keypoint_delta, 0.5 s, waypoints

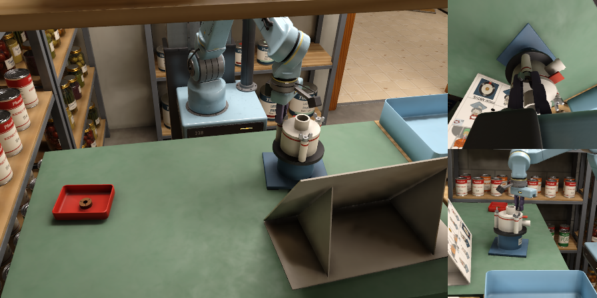R 149 556 862, -1 100 0, 53 0 85, 13. Base. Camera 721, 0 61 79, 100 -1 0

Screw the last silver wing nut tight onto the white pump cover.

R500500500492500487508500513 B500500500
